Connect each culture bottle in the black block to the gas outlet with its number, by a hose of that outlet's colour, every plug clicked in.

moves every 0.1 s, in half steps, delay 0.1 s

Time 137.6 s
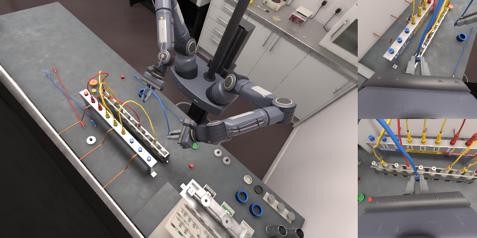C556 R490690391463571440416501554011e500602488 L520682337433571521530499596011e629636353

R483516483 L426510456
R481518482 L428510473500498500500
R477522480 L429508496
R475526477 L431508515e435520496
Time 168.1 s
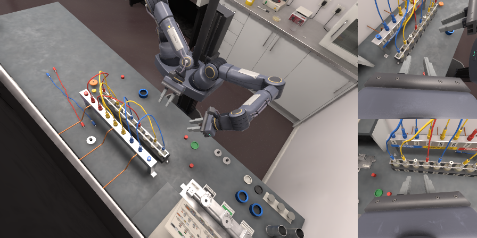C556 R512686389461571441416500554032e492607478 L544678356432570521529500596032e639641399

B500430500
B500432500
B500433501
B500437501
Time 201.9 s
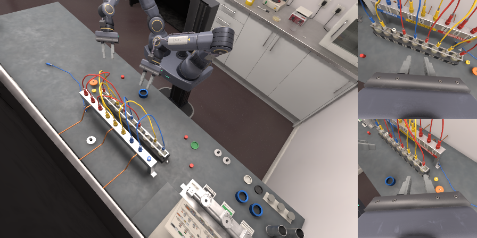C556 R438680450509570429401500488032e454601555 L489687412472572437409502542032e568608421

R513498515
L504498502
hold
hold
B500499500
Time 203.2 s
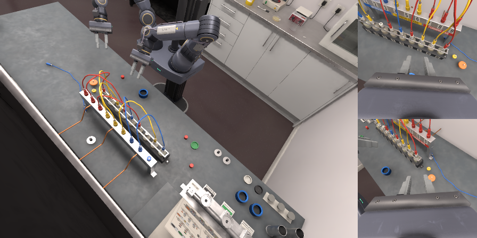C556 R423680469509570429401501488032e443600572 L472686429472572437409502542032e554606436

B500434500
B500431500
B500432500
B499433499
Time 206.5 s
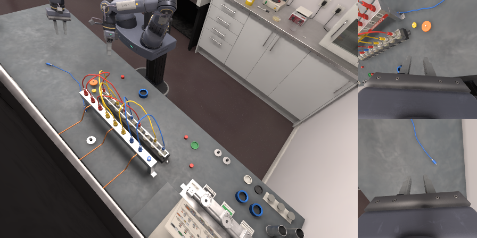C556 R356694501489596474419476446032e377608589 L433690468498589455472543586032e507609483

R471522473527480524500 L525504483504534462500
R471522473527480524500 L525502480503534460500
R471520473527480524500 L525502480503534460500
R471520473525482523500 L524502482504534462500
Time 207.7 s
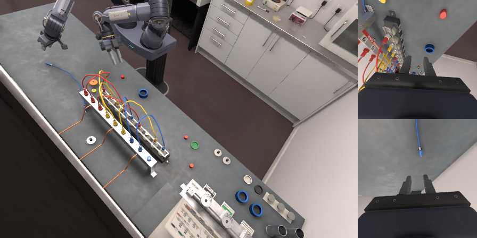C556 R336708482443580516463492407032e384632546 L448692454537578449567515572032e499617475

R479532479519486518500 L515500487502524472500
R487542485513490512500 L509498492501516480500
R492554494 L506498498502508490500
R497560500501498502500 L503498500500504497500
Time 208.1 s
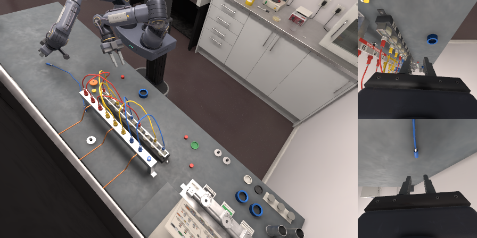C556 R332716477432571519472500404032e388643537 L451693451543571444579500561032e497618474

R497554503
R500540503
R501524502
R501510502
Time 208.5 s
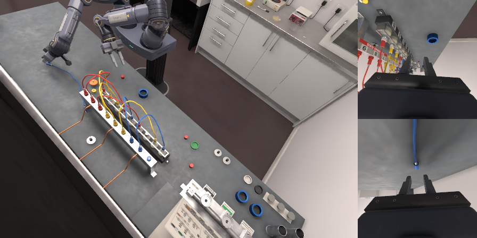C556 R332727477432571519473500404032e388650535 L451693451542571444580500560032e497618474

hold
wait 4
L498498504
hold
hold
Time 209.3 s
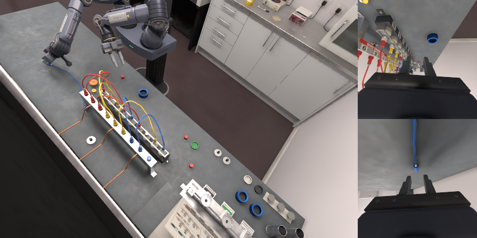C556 R332727477432571519473500404032e388651534 L451693451542571444580500560032e496618474

hold
R501504504
R501510504
R501520504
R500524503
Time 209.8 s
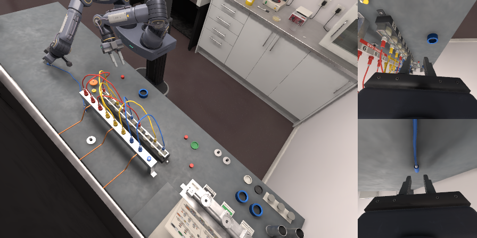C556 R332729477432571519473500404032e388652534 L451693451542571444580500560032e496618474

R500526503
R500522503
R500516503
R500508503
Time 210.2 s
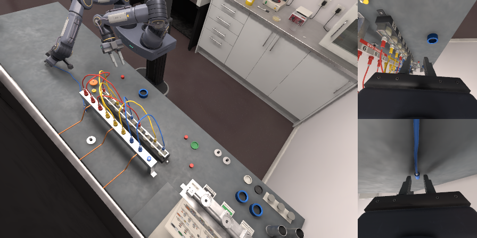C556 R332735477432571519473500404032e388655533 L451693451542571444580500560032e496618474

hold
hold
R500498503
hold
hold
R500498503500500500468
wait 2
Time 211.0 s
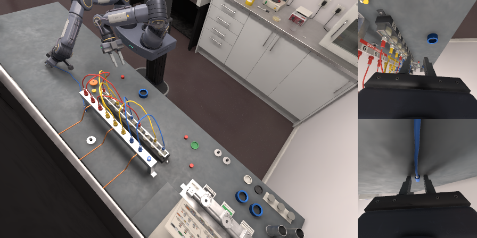C556 R332735477432571519473500404032e388655533 L451693451542571444580500560032e496618474

hold
hold
hold
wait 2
R498494504
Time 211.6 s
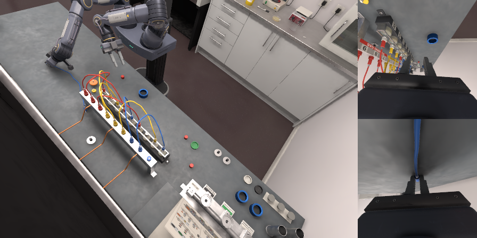C556 R332735477432571519473500404011e388655533 L451693451542571444580500560032e496618474

R498488507
R493482514500502500500
R487478522
R478478538500506500500e476476521
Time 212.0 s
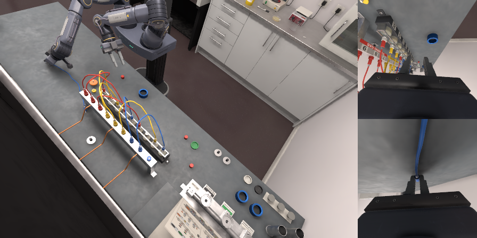C556 R331733479432571520472500404011e387653534 L451693451542571444580500560032e496618474

R468480552500510500500
R461488561500512500500
R457492570500514500500
R456494574500514500500
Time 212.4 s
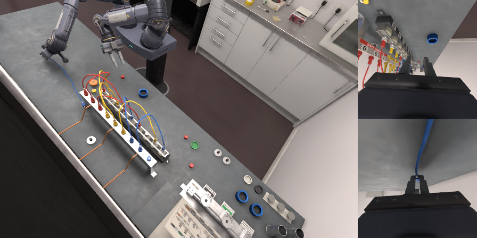C556 R324730490434571524466500406011e382647539 L451693451542571444580500560032e496618474

R453492574500514500500
R454494572500514500500
R456494574500516500500
R459494568500514500500
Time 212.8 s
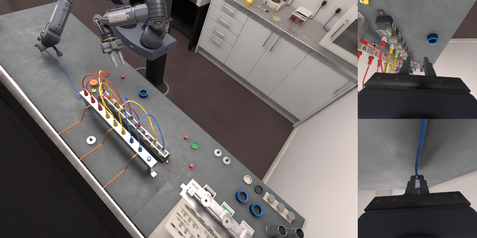C556 R313728507437571532454500411011e374642548 L451693451542571444580500560032e496618474

R464494559500512500500
R475496541500508500500
R484496527
R493496514501502502500
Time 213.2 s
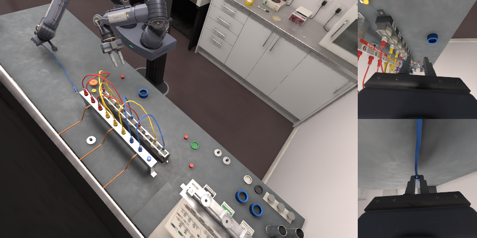C556 R307728516439571536449500414011e371640551 L451692451542571444580500560032e496618474

hold
hold
hold
L489502499500500500503
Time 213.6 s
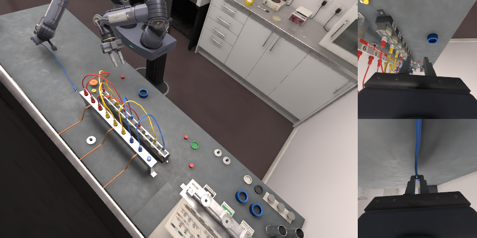C556 R306728517439570537448500414011e371640552 L451692451542571444580500560032e496618474

L471506494500502500500e469506498
L444514485500504500500
L422518481500506500500
L401526475500508500500
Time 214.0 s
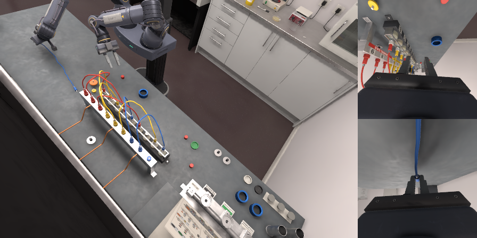C556 R306728517439570537449500414011e371640552 L442695449541571443581500559035e491620473

L390528472498510501500
L384530469498510501500e407560491
L386528470498510501500e408564498
L383530470500510500500e406566508
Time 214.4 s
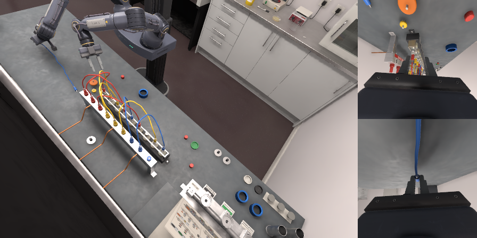C556 R306728517439570537449500414011e371640552 L416702441538571440585500553035e467634470

L383530470498510501500e405566520
L389532470498510501500e409568527
L398534472498510501500
L419542478498508501500
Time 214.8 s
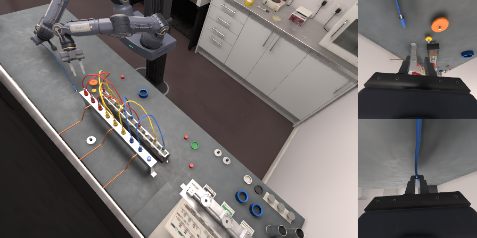C556 R306728517439570537449500414011e371640552 L395708436535571439588499548035e453644474

L444550485498506501500
L469558492
L489560496
L500552500
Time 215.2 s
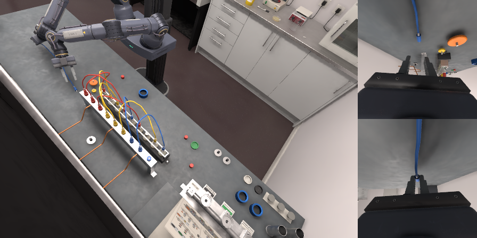C556 R306728517439570537449500414011e371640552 L384720433533571437589499546035e441656479

L503540500
L503522500
L501508502
hold
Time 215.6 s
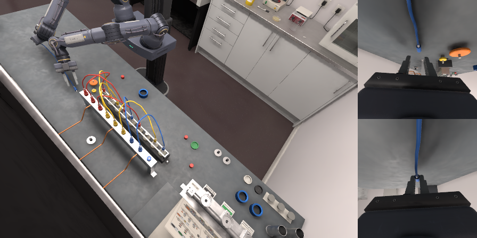C556 R306728517439570537449500414011e371640552 L384727433532571437589500545035e439661480

hold
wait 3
L506498500
hold
hold
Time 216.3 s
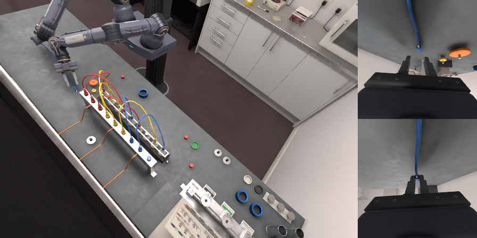C556 R306728517439570537449500414011e371640552 L384727433532571437589500545035e439661479

hold
L501504502500502500500
L503512500
L504520499e502520496
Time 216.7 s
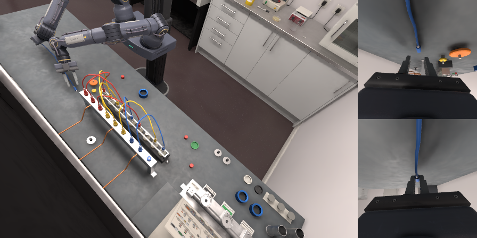C556 R306728517439570537449500414011e371640552 L384728433531571437590500545035e440661479

L506524500
L504526502
L501524502
L503516500
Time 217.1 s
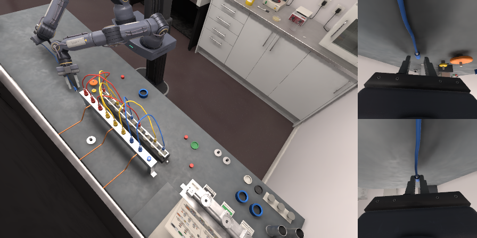C556 R306728517439570537449500414011e371640552 L385733433532571437589500545035e440664478

L501508502
hold
L501500502
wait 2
L501498502500500500465
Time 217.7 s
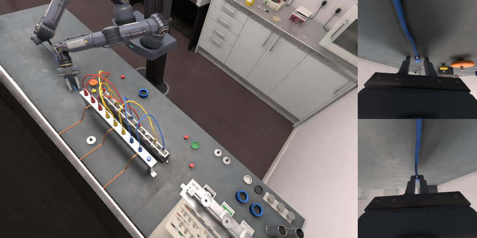C556 R306728517439570537449500414011e371640552 L385735432532571437590500545035e439666479

hold
hold
hold
hold
hold
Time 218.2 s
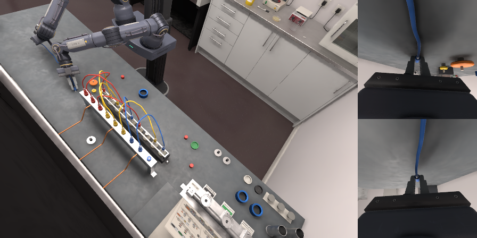C556 R306728517439570537449500414011e371640552 L385735433532571437590500545013e439666479

hold
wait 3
R503492500496500495500 L503490503504500502500
R504484499494500490500 L501482504510500505500
R509470498490500482500 L501470510516500510500
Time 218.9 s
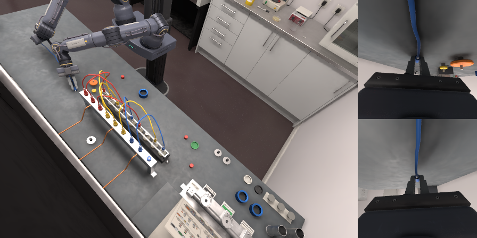C556 R306727516441572536449500414011e371639552 L384734433531572438590500545012e439665478

R516458494484500476500e480474544 L500458518526500514500
R522444489479500468500 L501446528534500518500
R526436487477500462500 L500438540541500520500
R531432486474500459500 L503434548543500521500e549468470
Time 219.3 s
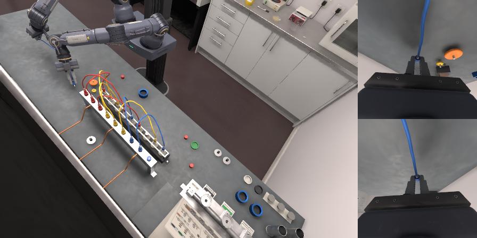C556 R310716514460588524449500414011e367631564 L384723438521588458590500544012e448655473

R535434488474502459500 L505432554544498523500
R537444494474508464500 L504440555541494522500
R538452501472516471500 L502446557535490522500
R540466512471526483500 L502458557527486522500
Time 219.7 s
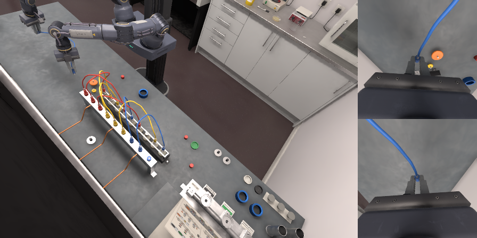C556 R317705512483598509445498416011e364627573 L384712448507598483588501547012e457650468

R541476520472536490500 L502466554520480523500
R542484527471542494500 L502472554517476522500
R541488528472544495500 L501474555516474521500
R541488528473544497500 L499474554516474521500e536494487
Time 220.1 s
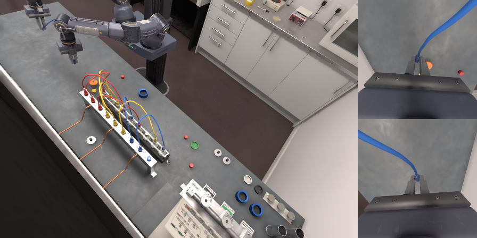C556 R326700517490599489422485439011e367616590 L384704461491600499578508562012e468645464

R539486529473544497500 L499474554516474521500e536496487
R539486529473544497500 L501474552516476521500e538494488
R538486528473542497500 L501474552513476521500e537490491
R538486528472542495500 L500474551513474521500
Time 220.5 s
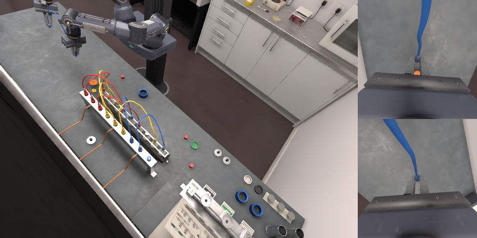C556 R334697523485595473407477471011e376606601 L384699473475597506563512577012e477643462

R536486529470544497500 L500472551516474521500
R538486531472544498500 L500472551516476521500
R536484529473542497500 L501472550513476521500
R536484529473544497500 L500472551514474522500
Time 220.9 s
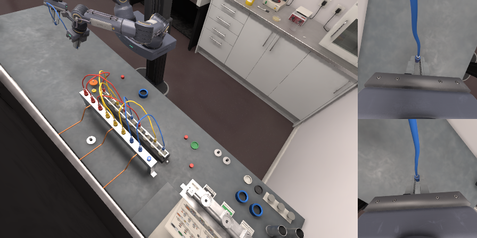C556 R342694529476588459403477507011e387599611 L384693483459591509546511588012e484640461

R535486531473544497500 L500472548514474522500
R535486531473542497500 L500472548514476519500
R532486530476540497500 L500472548514478519500e521480508
R529486527479538497500 L500474543513480518500e518482508
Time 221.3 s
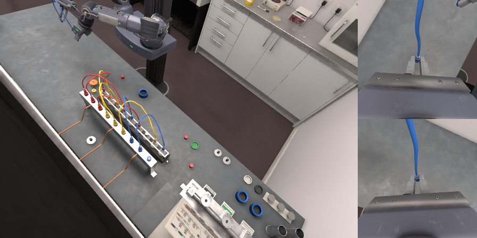C556 R348692535465581453409483537011e396596616 L383688492446584510529508595012e489635462

R527488524479534497500 L500478537512480516500e515478511
R527490524479534497500 L500480537510482515500
R525490526479534497500 L500480537509482516500
R524488524479532497500 L502478536509482516500
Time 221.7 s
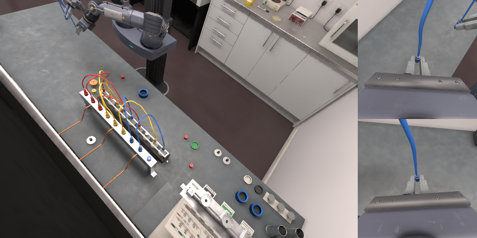C556 R354689541453574451423493563011e405595624 L383683501434574507513502599012e493628466

R519490518483524499500 L503482527508486512500
R511492512489516499500 L502488517505492506500
R505496506
L503498503501500502500
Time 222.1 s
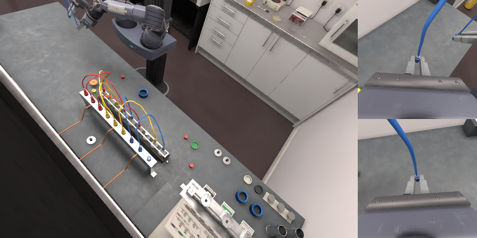C556 R357688544448570451432500573011e407595627 L383680505429570505506499600012e494624469

hold
L501498502
hold
hold
hold
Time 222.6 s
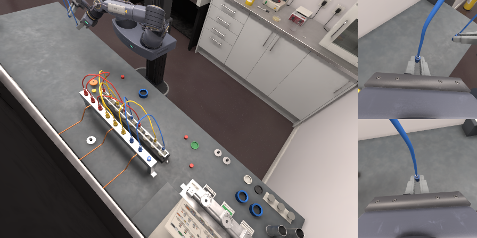C556 R357688544448570451432500573011e407595628 L383680506429570506506498600012e494624469

hold
B500503500
B500508500
B500513500
B500518500
B500524500
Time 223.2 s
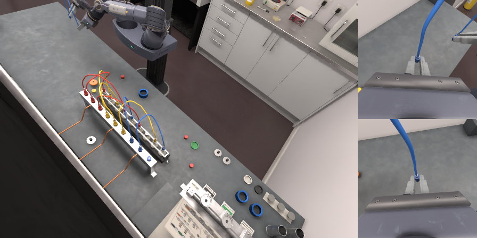C556 R359688542448570451432500573011e409595626 L385680504429570506506498600012e496624467

B500529499
B500533499
B500538500
B500543500
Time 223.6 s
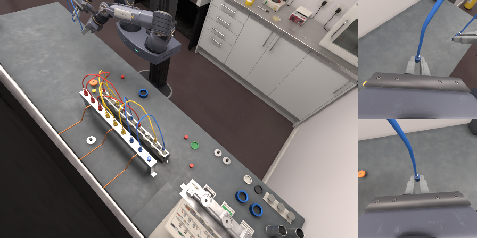C556 R367688534448570451432500573011e418595618 L393680496429570506506498600012e504624459

B500546500
B500550499
B500555499
B500558499
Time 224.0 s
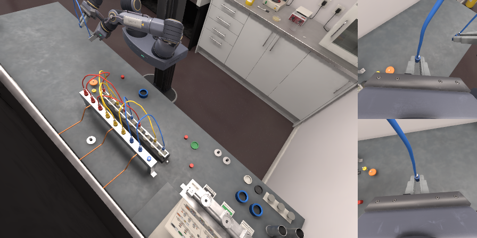C556 R384688519448570451432500573011e436595601 L410680481429570506506498600012e523624441

B500562500
B500565500
B500566499
B500568499
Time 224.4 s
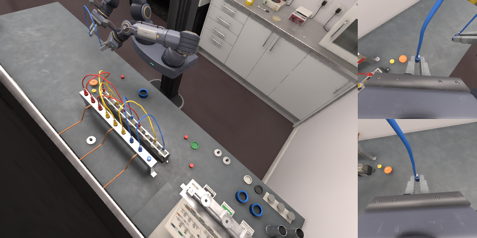C556 R401688503448570451432500573011e451595587 L427680464429570506506498600012e538624427

B500571499
B500572500
B500574499
B500576499
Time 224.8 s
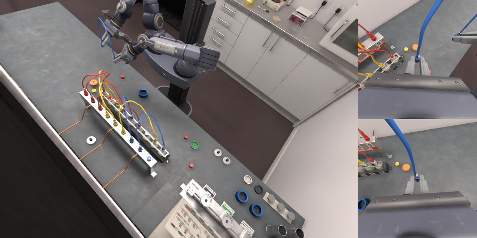C556 R425688480448570451432500573011e479595560 L451680441429570506507498600012e565624401

R504498499 B500576499
B500576500
B500576499
B500575499
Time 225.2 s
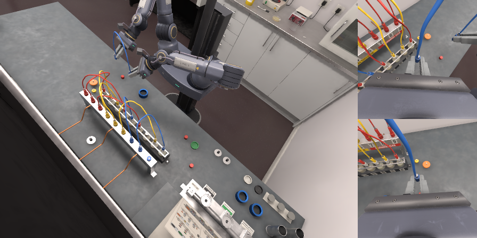C556 R446688460447570451432500574011e497595544 L472680422429570506507498600012e583624384

B500574499
B500573500
B500572499
B500569499
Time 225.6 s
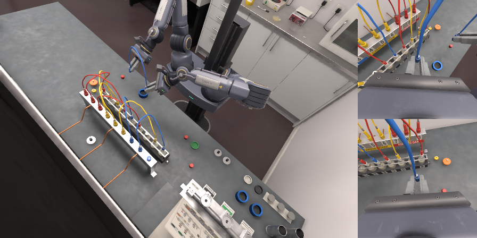C556 R472688435447570452432500574011e525595517 L498680397429570506507498600012e611624357

B500568499
B500564500
B500562500
B500559499
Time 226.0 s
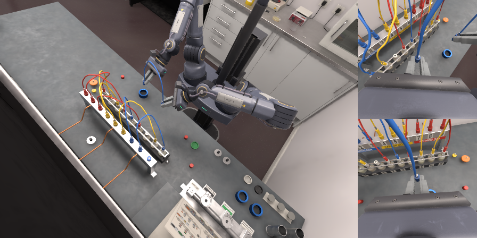C556 R490688418447570452433500574011e541595502 L516680380429570507507498600012e626624342

B500555499
B500552499
B500547500
B500543500
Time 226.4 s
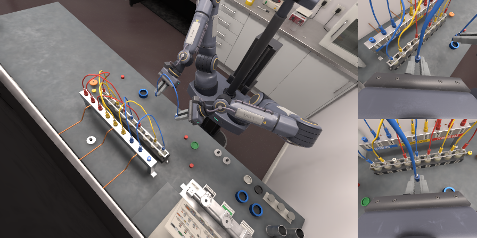C556 R509688400447570452433500574011e562595482 L535680362429570507508498600012e647624322

B500539500
B500534499
B500529499
B500523500
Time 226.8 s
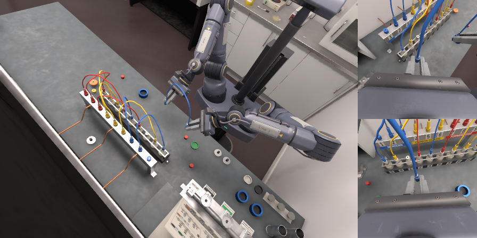C556 R520688390447570452433500574011e571595473 L545680352429570507508498600012e655624313

B500519500
B500514500
B500509500
hold
